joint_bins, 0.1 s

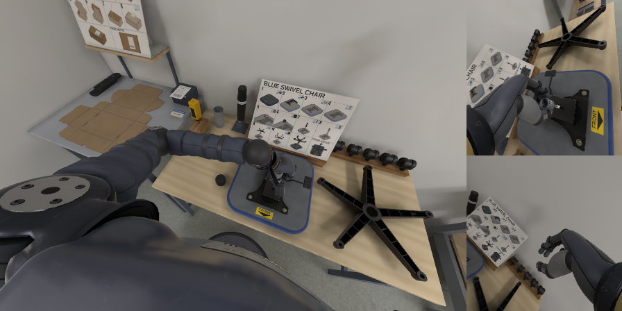R joints 65 87 -36 110 94 -61 6, 510 -385 533, 32 11 -94, 88 32 34, 17, tips 15 31 124, 23 62 125, 6 63 125, -10 40 66, -21 39 60. L joints 52 26 -78 120 36 -71 38, 400 -45 204, 0 0 -100, -63 78 0, 20, tips 15 -27 124, 24 -61 125, 6 -63 125, -10 -43 56, -22 -41 51. Torso joints 730. Base. Head 21 57. Camera 116 25 729, 51 20 -84, 36 -93 0

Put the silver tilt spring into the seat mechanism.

128 128 128 128 128 128 128 45 128 128 128 128 128 128 128 128 128 128 128 128 128 128 128 126 128 127 126 126 130 128 14 128 128 128 128 128 128 128 128 128 128 128 128 128 128 128 128 128 128 128 128 128
